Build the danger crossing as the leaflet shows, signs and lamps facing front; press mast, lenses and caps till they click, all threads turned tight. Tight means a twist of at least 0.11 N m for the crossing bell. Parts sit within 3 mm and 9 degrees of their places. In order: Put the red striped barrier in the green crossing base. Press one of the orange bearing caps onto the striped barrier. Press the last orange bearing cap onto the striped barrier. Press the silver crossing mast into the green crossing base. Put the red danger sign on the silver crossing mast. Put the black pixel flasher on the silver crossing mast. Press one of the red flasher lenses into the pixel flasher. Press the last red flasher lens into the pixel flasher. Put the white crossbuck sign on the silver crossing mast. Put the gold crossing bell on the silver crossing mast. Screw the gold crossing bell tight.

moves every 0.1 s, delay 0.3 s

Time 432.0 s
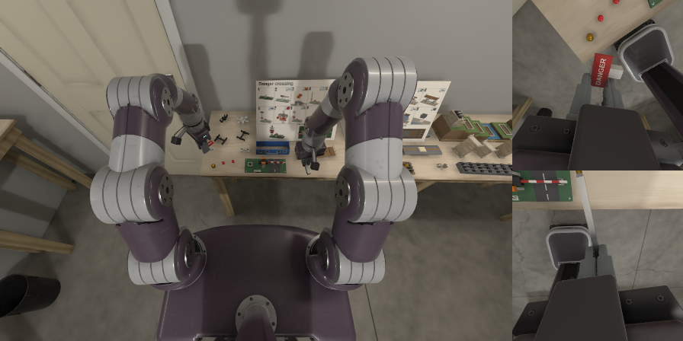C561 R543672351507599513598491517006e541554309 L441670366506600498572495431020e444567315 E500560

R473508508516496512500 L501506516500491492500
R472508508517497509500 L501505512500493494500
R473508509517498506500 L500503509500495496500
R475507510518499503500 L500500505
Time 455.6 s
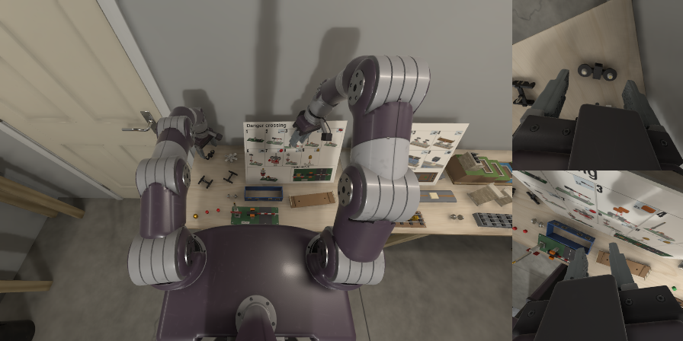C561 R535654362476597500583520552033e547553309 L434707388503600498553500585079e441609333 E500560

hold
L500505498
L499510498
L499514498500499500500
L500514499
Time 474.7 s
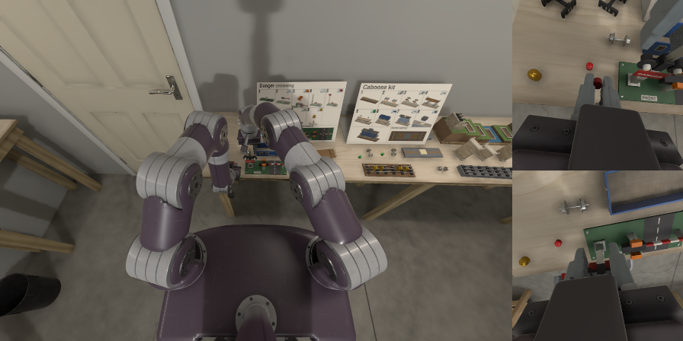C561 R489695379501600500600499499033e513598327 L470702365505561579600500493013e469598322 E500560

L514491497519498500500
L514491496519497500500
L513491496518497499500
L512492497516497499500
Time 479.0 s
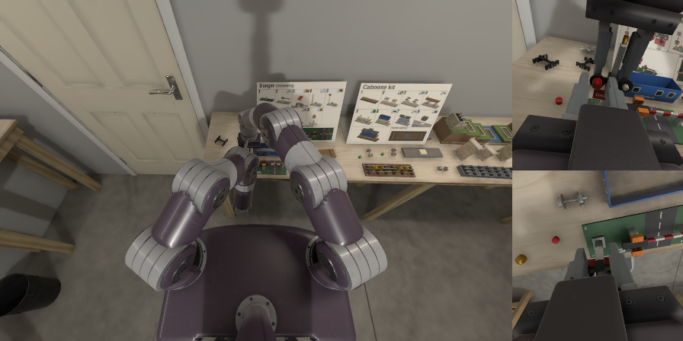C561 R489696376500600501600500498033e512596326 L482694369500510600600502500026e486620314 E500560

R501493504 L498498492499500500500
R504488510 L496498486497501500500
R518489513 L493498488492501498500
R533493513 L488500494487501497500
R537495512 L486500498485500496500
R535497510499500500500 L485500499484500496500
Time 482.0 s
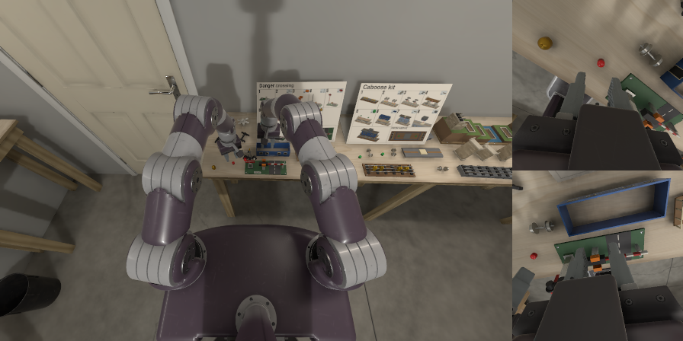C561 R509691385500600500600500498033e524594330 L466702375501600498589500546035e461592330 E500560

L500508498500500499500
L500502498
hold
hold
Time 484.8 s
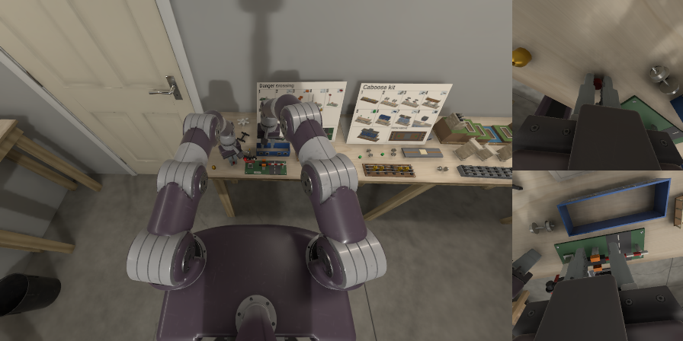C561 R509692385500600500600500498033e524595330 L466715376505600492587500548013e459606334 E500560

L497483484514506497500
L495485483515506500500
L494487484515504505500
L494488486515503508500
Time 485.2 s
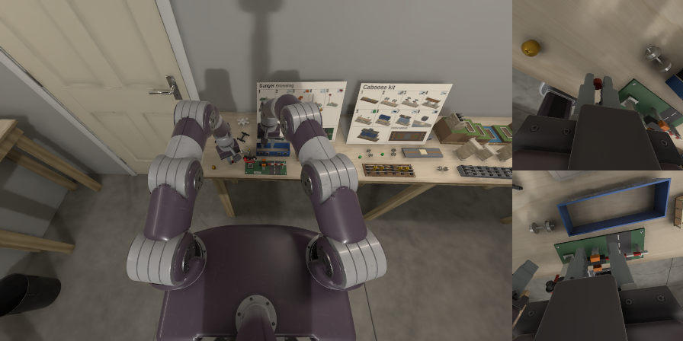C561 R509691385500600500600500498033e524595330 L465707372509599507590489542013e458591331 E500560

L497489487516504508500
Re500501501 L498491487516504507500e510491490
L500491487516505504500
L504491489516506501500
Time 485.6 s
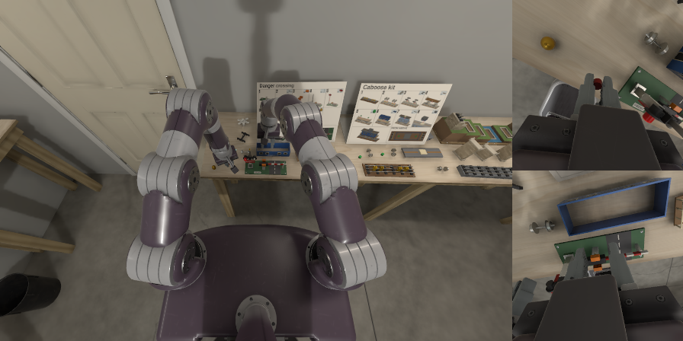C561 R509691386500600500600500498033e524595330 L463702367501596530594489533013e461581327 E500560

L508492492516507499500
L510494494516508498500
L512494495516508499500
L514495496517507500500
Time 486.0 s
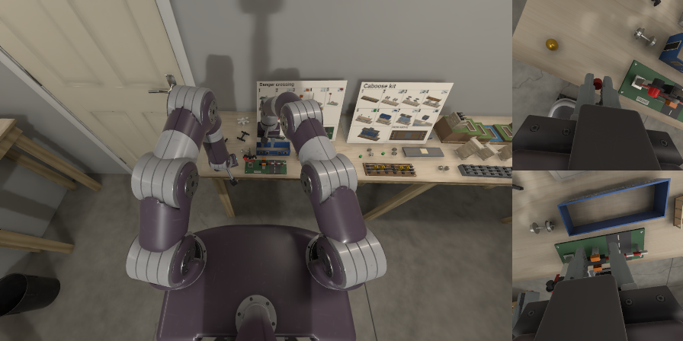C561 R509690386500600500600500498033e524593331 L465697363501586551597486522013e464579324 E500560

L515496497517506502500
L515496498517505503500
L516497499518504503500
R499499499 L517498499518503504500
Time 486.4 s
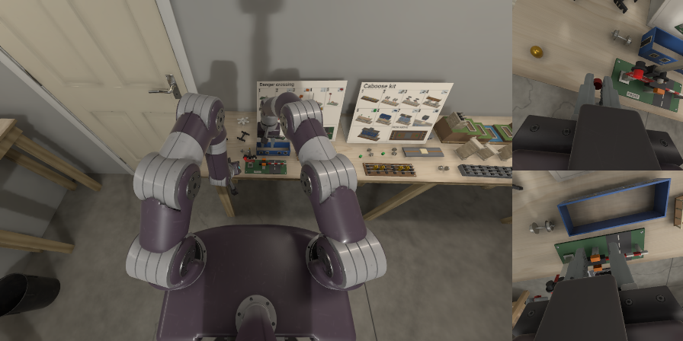C561 R509690386500600500600500498033e524593331 L470695361507572570598483508013e468585323 E500560

R491497497 L518498500518502504500
R481495495 L519498500518501505500
R468492492 L519498500518501505500
R460493490 L519498500517500505500
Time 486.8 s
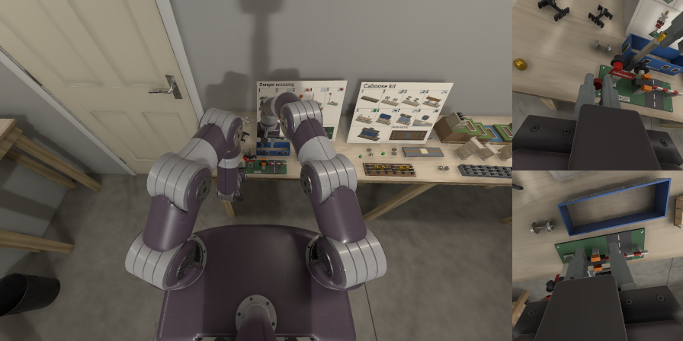C561 R507690385500600500600500498033e523593330 L477694361507552585599489499013e479596321 E500560

R463501488 L518498500517499504500
R472509488 L519498499517499504500
R485513491 L518498500515498503500
R496512494 L516498501513498503500
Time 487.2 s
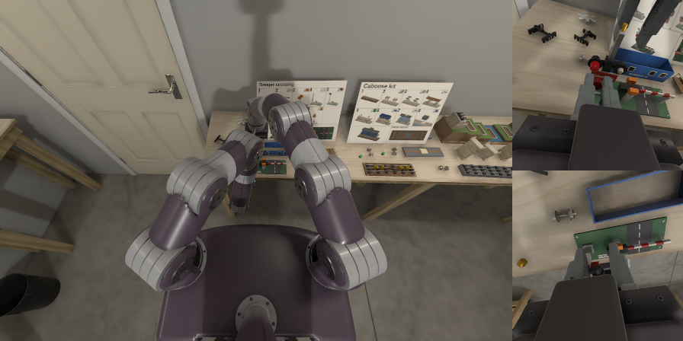C561 R493688382500600500600500498033e515593328 L486693362503530595600497497013e492609315 E500560

R500507497 L511498505509499502500
L506499507505499501500
L502499505
R500499499
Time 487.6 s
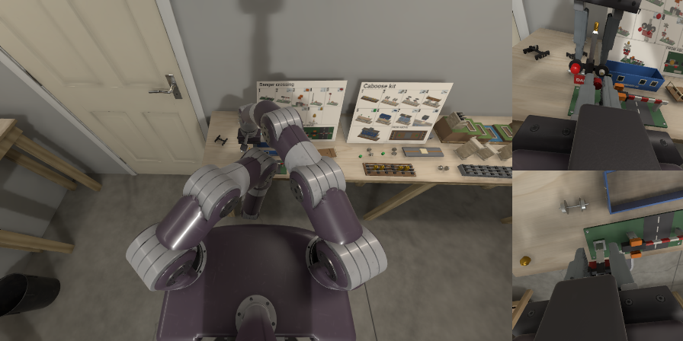C561 R488693379500600500600500498033e512596327 L492693363500511599600502500013e498619310 E500560

hold
hold
L500499500
R500500496 L500499503500501500500
R500501493501500500500 L501499506
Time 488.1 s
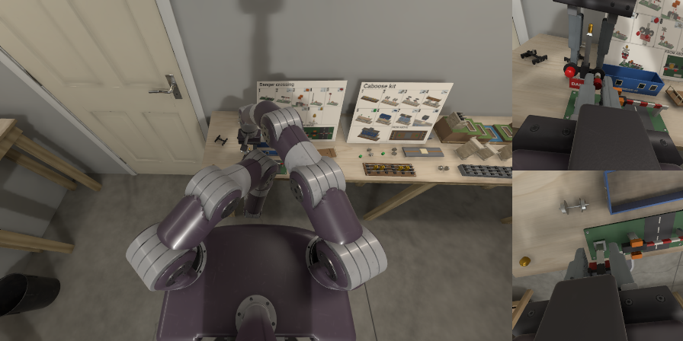C561 R489693379500600500600500498033e512596327 L493693365499510600600502500013e498619310 E500560

R499501492 L501499507
R499501493 L500499506
R500501494 L500499505
R500500495 L500499506
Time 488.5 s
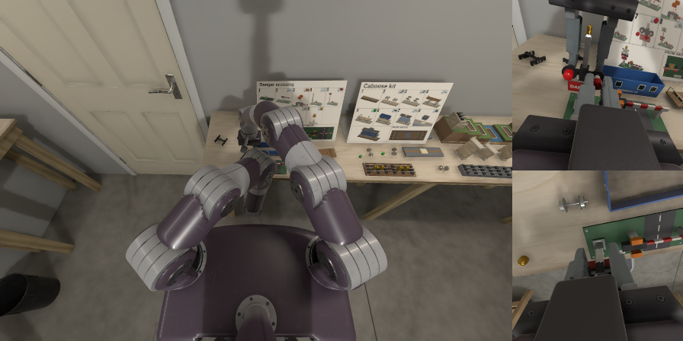C561 R489694377500600501600500498033e512595326 L493693367500510600600502499013e497619312 E500560

R500499493 L501499506
R500500490 L501499507
hold
hold
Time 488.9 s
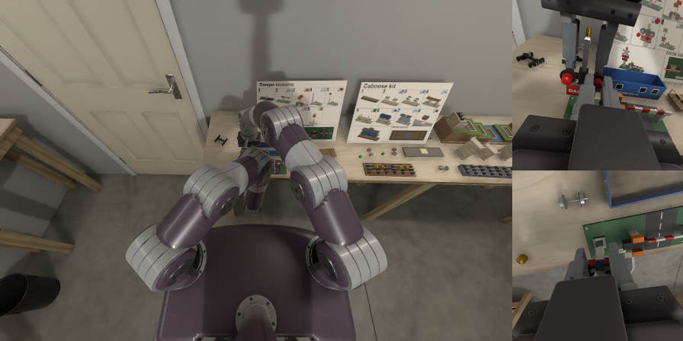C561 R488694376500600502600501498033e512594326 L493693369500510600600503499013e496619313 E500560

R501500493 L501499503
R501500496 L501499500
R501500497 L500499498
R500500499 L500499495
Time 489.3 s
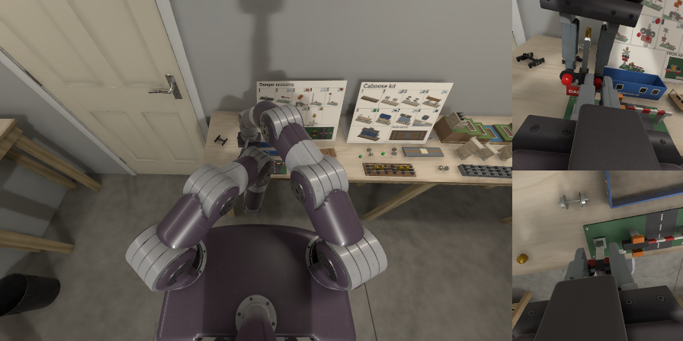C561 R488694376499600503600501499033e512593326 L493693369500510600600503500013e496619313 E500560

hold
R500499499500500500500
hold
hold
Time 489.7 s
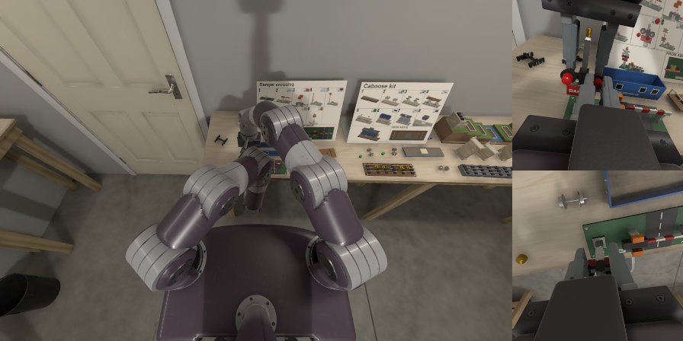C561 R488695376500600501600500498033e512594326 L493693368500510600600502499013e496619312 E500560

L500499498
L501499499500500500513
L501499499
hold
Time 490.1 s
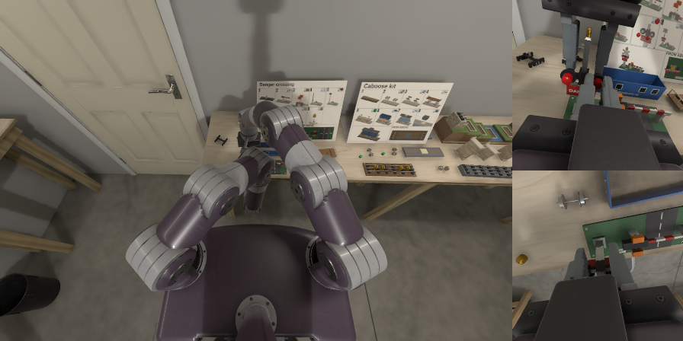C561 R488694376500600501600500498033e512594326 L493693369500510600600502499013e496619312 E500560

R500499499 L500499500
hold
hold
hold
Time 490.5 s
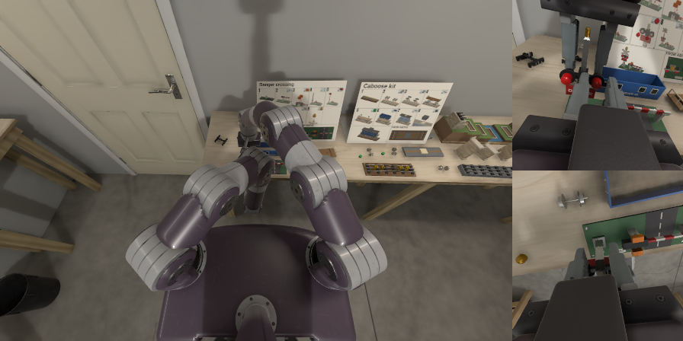C561 R488694376500600501600500498033e512594326 L493693369500510600600502499026e496619313 E500560

R501493504 L498498491
R503486509500499500500 L495496484499500500500
R514478512500495502500 L485493481494500500500
R525473509501491503500 L473491484489501500500
R532470500501489504500 L465489492486501500500
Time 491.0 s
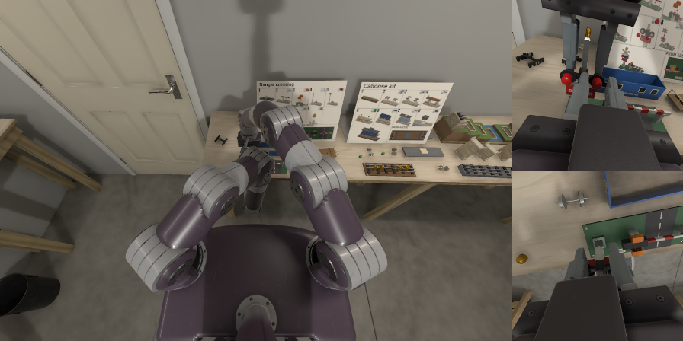C561 R489692378500600501600500498033e513594326 L492692367501510599600502499026e497618311 E500560

R533469488500487505500 L462489500484500501503
R533469481500487506500 L460490509483500501500
R533469478501488506500 L459491517483500500522
R532469476501488506500 L460491522483499500500
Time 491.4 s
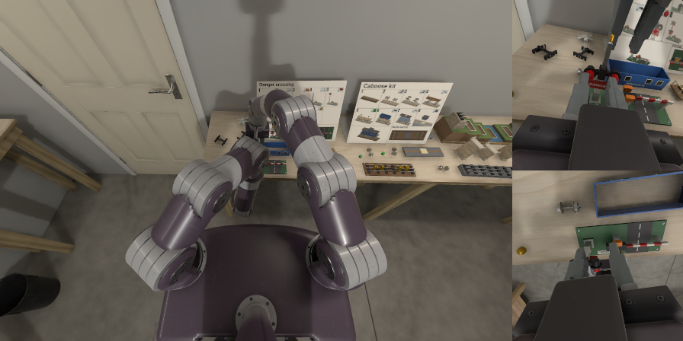C561 R500681380495600502599505512033e522581325 L481689362502527596600502498027e486604318 E500560

R531469475500487506500 L460491524482499501517
R531470475501487506500e525468483 L462491525483499501500
R531471475501488505500 L463491525484499501506
R529473477501489504500 L467492523485499501500
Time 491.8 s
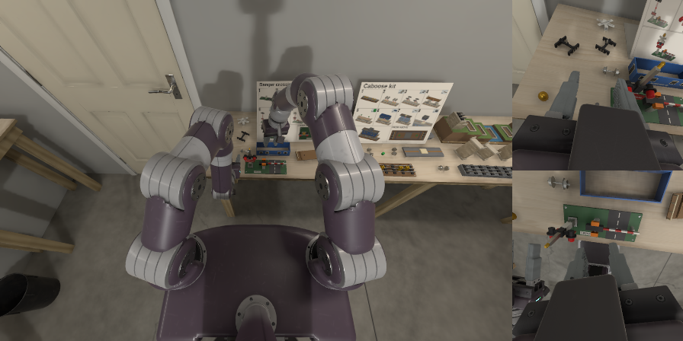C561 R514668371485599502594514531033e534564318 L464685369501550586600501498065e462585324 E500560

R524478479501491503500 L472493519487499500505
R517483485501494502500 L480494514491500500500
R512488489500495501500 L486496509494500501500
R506494494 L493498504
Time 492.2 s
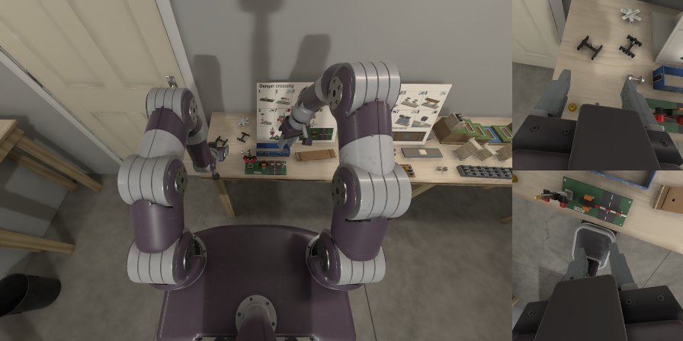C561 R527658362477597501586520547033e543554309 L448684380500568573600501498079e448576323 E500560

R502498497
L500499499
hold
hold
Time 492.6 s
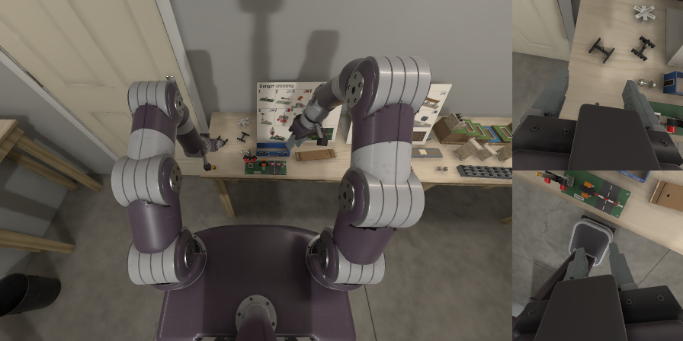C561 R531654359476597501583520552033e545552307 L443683383500574568600501498079e446574323 E500560

B505498500
B515494500
L501500501499500500500 B526489500
L502501504499500500500 B535485500
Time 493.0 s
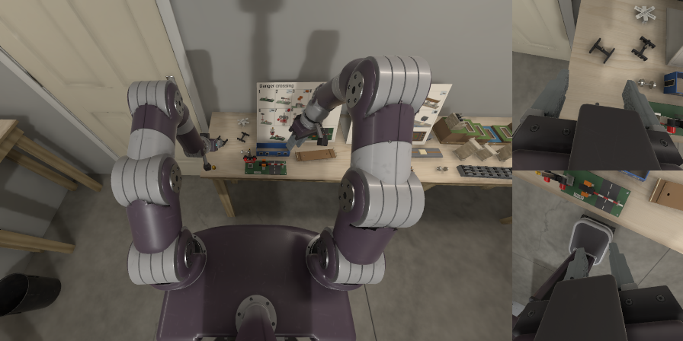C561 R531654359476597501583520552033e545552308 L443682384500573568600501498079e446574324 E500560

B543482500
B551480500
B555478499
B558476499
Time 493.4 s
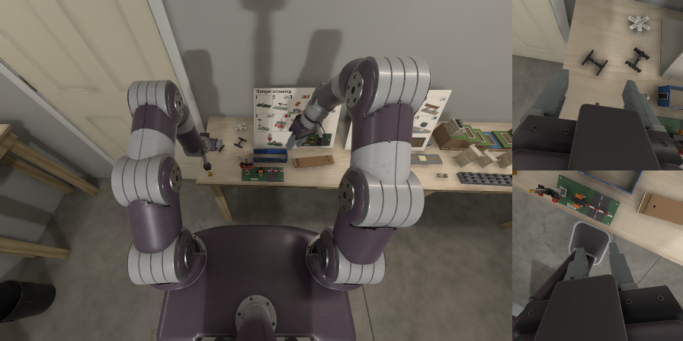C561 R531654359476597501583520552033e545552308 L443682384500574567600501498079e446574324 E500560

B558476500
L501499498 B557476500
B554477500
B549480500
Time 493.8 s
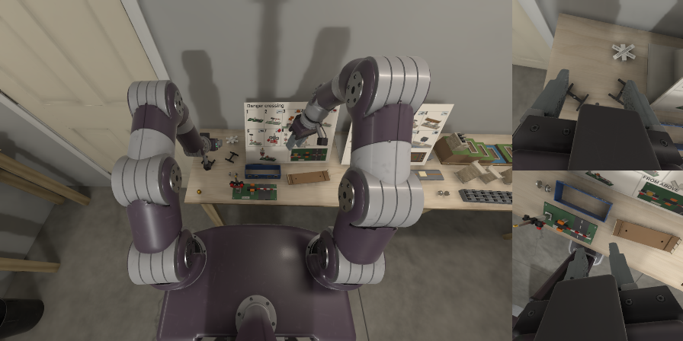C561 R531654358476597500583521552033e545552307 L443683383500574567600501498079e446574323 E500560

B542483500
B533487500
B523491500
B512495500
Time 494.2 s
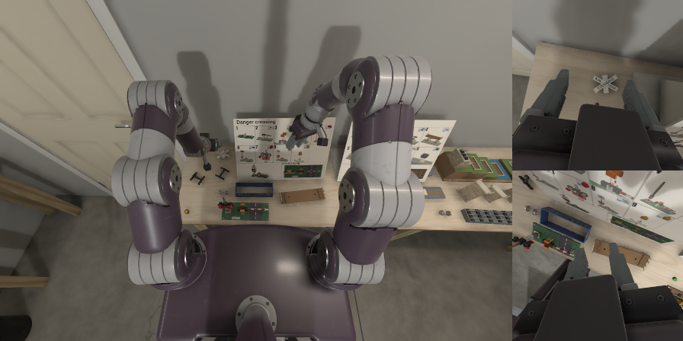C561 R531655357476597500583521552033e544552305 L443683382500574567600501498079e445574321 E500560

hold
hold
hold
hold
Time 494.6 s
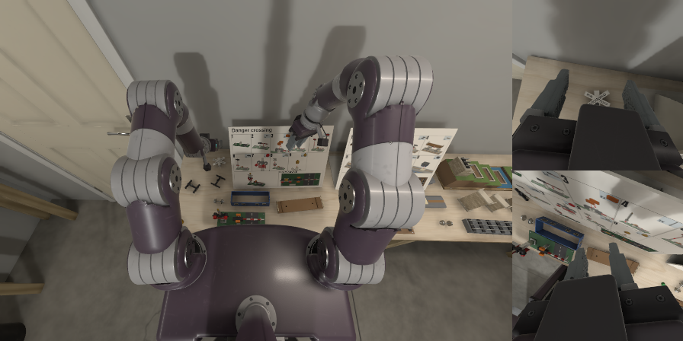C561 R531654357476597500583521552033e545552305 L443683382500574567600501498079e445574321 E500560

hold
hold
hold
hold
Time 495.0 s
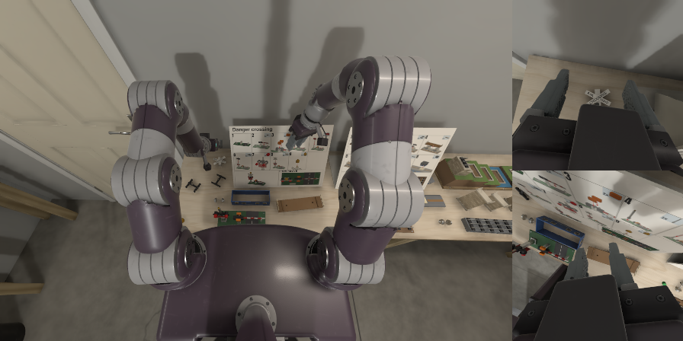C561 R531654358476597500583521551033e545552307 L443683383500574567600501498079e446574323 E500560

hold
hold
L502502499497500498500
L503505499493500497500
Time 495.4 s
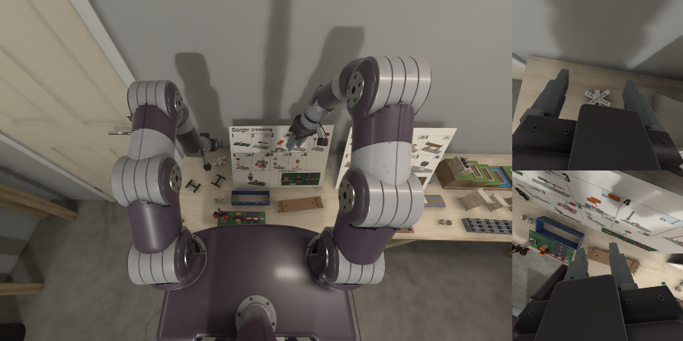C561 R531654358476597500583520552033e545552307 L443683383500574567600501498079e446574323 E500560

L503507498490500496500
L504509496487499496500
L503511495485497498500
L502511496485495501500
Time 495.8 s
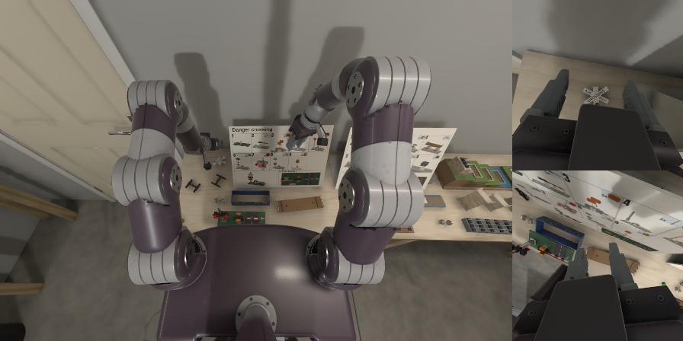C561 R531654358476597500583521552033e545552307 L444685383503580561600497499079e445574323 E500560

L502511497485494504500
L503510496484493505500
L503509495484493505500
L502509496485494504500
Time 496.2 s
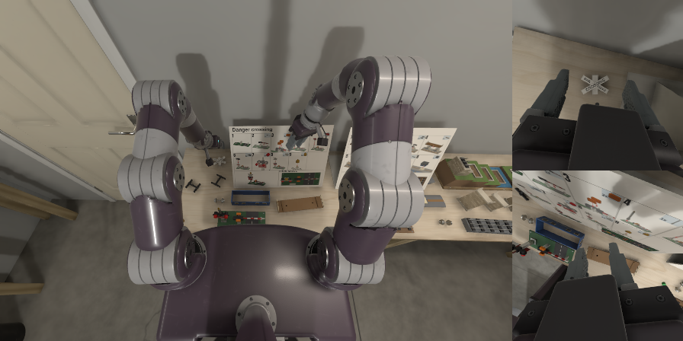C561 R531654358476597500583520552033e545552307 L445690382500591542600497506079e448576325 E500560

L503510496485496501500
L504511495485496498500
L505511495485496496500
L505513496486497496500
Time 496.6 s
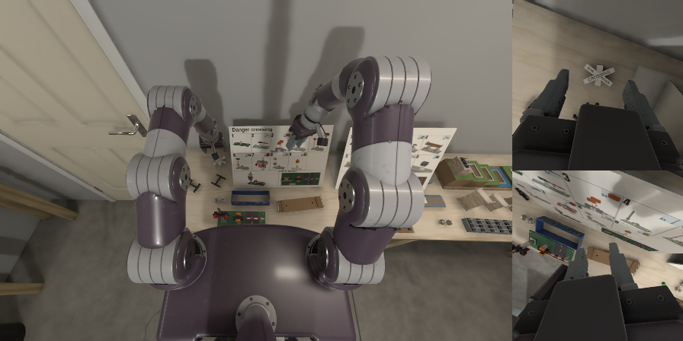C561 R531654358476597500583520552033e545552307 L446695380494598519599504515079e451582329 E500560

L505517496488497496500
L504520496489497496500
L502519497
L500514498498499499500
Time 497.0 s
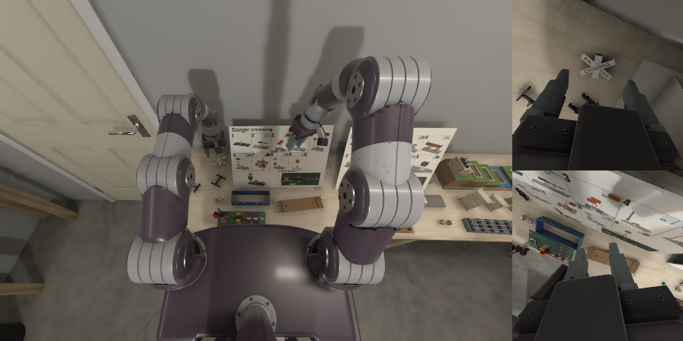C561 R531654358476597500583520552033e545552306 L449701379499600498598501519079e451593333 E500560

L500507498
L500501499
hold
hold
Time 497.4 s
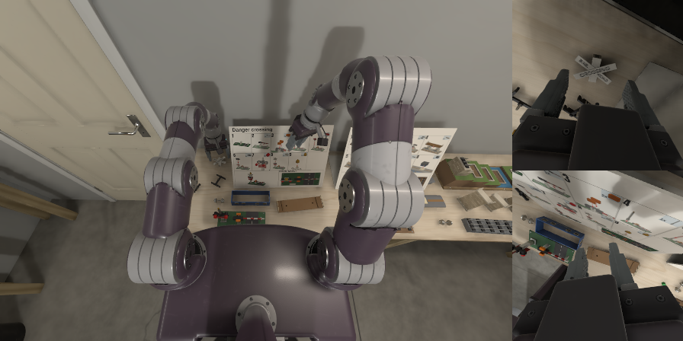C561 R531654358476597500583520552033e545552306 L449708378502600491598500521079e450601334 E500560

L498505499500501500500
L495510499500502500500
L496513499
L498513499501501500500
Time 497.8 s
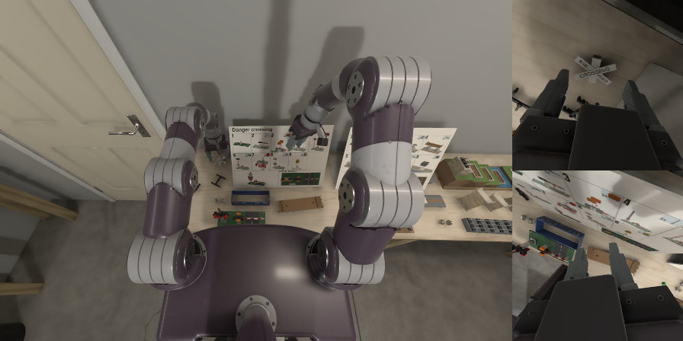C561 R531654358476597500583521552033e545552307 L449709378502600491598500521079e450602334 E500560

L499512499
L500510498
L500505499
hold
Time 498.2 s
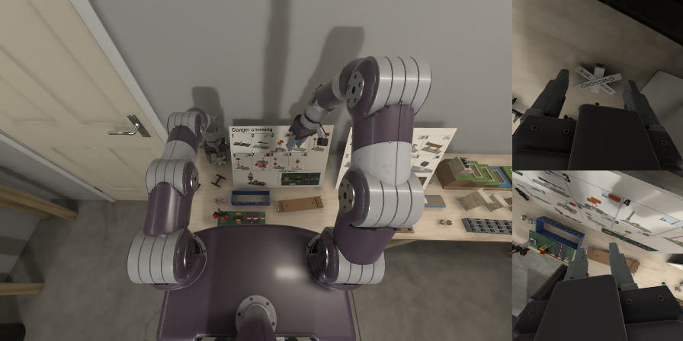C561 R531654358476597500583520552033e545552306 L448715378502600491598500519079e449608335 E500560

hold
L500499499500500500460
L500499499500500500460
L500499499500500500460
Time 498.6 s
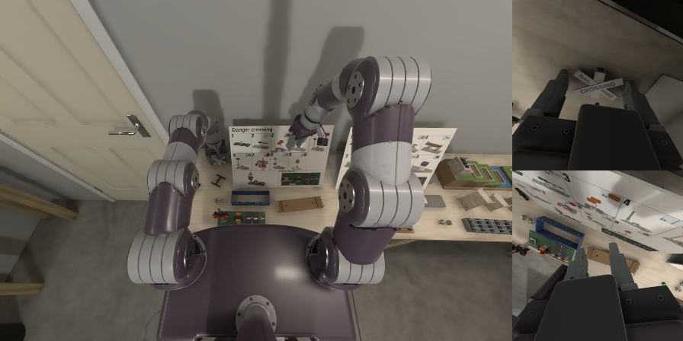C561 R531654358476597500583521552033e545552306 L448716378502600492598500519079e449609335 E500560

L500499499500500500490
L500499499500500500490
L500499498500500500490
hold
L500499499
hold
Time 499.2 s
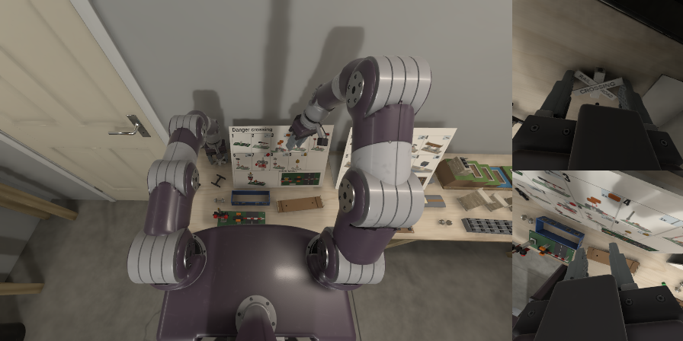C561 R531654358476597500583521552033e545552306 L448716378502600491598500519065e449609335 E500560

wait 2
L500491499
L501482498502500499500
L503476493506502497500
L504474487510503496500
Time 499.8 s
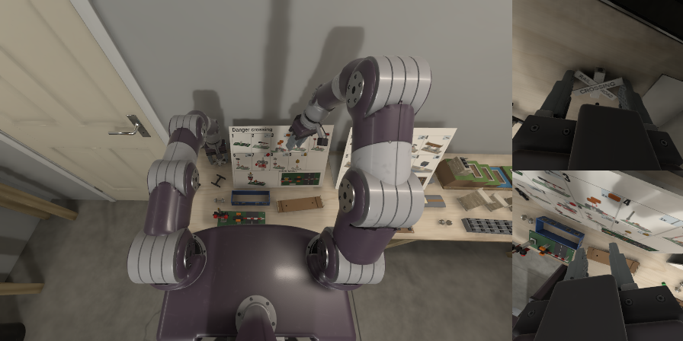C561 R531654358476597500583521552033e545552306 L448716378502600491598500519065e449608335 E500560

L504473484514503496500
L504474483515504498500
L503476483515503502500
L502477483514502505500
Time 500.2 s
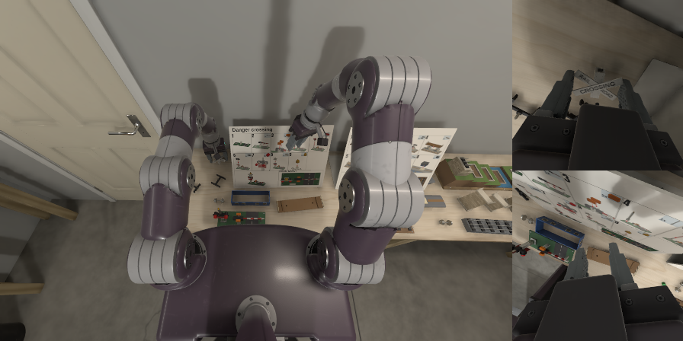C561 R531654358476597500583521552033e545552306 L449706375505600503599494516065e448590331 E500560

L502477483514502507500
Re500502501 L501477483515502508500e512474490
L501477482516502507500
L502477482516503504500
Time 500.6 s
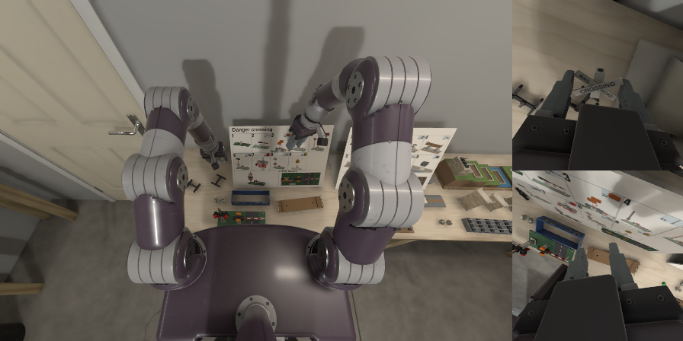C561 R531654358476597500583521552033e545552307 L450696369501597526599496510065e452576323 E500560

L503477483515504501500
L504476483515505499500
L504478484514505498500
L504481486512504498500
